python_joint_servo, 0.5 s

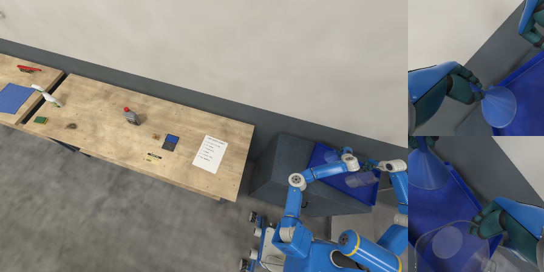R joints 87 56 -60 66 -97 91 -152, 677 -251 192, -34 0 -94, 94 1 -34, 0, tips 16 38 124, 21 52 126, 4 52 126. L joints 85 19 -39 71 36 -84 43, 720 -63 239, 23 -4 -97, -96 17 -23, 9, tips 15 -35 125, 22 -60 125, 4 -59 125. Torso joints 566. Base. Camera -27 711 1477, 42 14 -90, 32 -95 0
right.servo_j([1.519, 0.970, -1.040, 1.147, -1.688, 1.596, -2.655])
right.gripper.move(0.000)
right.move_thumb(0.016, 0.038, 0.124)
right.move_index(0.021, 0.052, 0.126)
right.move_middle(0.004, 0.052, 0.126)
left.servo_j([1.482, 0.337, -0.686, 1.232, 0.624, -1.462, 0.756])
left.gripper.move(0.009)
left.move_thumb(0.015, -0.035, 0.125)
left.move_index(0.022, -0.060, 0.125)
left.move_middle(0.004, -0.059, 0.125)
torso.move(0.566)
base.move(0.000, 0.000, 0.000)

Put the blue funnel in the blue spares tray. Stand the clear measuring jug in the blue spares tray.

right.servo_j([1.454, 0.939, -1.062, 1.115, -1.718, 1.510, -2.676])
right.move_thumb(0.016, 0.052, 0.120)
right.move_index(0.021, 0.045, 0.123)
right.move_middle(0.005, 0.047, 0.123)
left.servo_j([1.341, 0.286, -0.803, 1.293, 0.515, -1.371, 0.882])
left.gripper.move(0.000)
left.move_thumb(0.016, -0.047, 0.121)
left.move_index(0.020, -0.052, 0.123)
left.move_middle(0.004, -0.056, 0.124)
torso.move(0.565)
